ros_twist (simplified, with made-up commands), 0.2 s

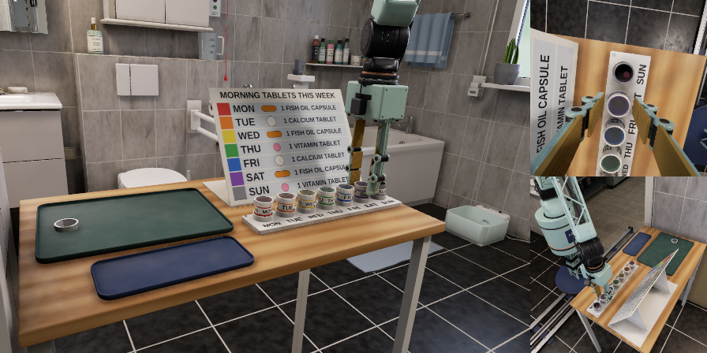R 720 -348 64, 0 0 -100, -100 0 0, 55. Camera 52 356 356, 81 -50 -30, -51 -86 6

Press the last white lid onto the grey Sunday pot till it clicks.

twist: {linear: {x: -0.001, y: 0.002, z: 0.025}, angular: {x: 0.00, y: 0.00, z: 0.00}}
gripper: {position: 0.055}
